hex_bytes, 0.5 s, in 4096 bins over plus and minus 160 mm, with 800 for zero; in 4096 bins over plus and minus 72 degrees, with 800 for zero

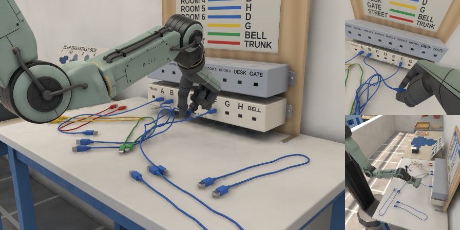R 39 259 955, -30 92 24, 77 8 63, 1, tips 20 41 149, 22 67 150, 8 54 76, -13 51 67. Base. Camera 366, 0 27 96, 100 2 0

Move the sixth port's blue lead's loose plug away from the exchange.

5F15D48219AE79D435FFF800800800800800800800800800800800800800800800
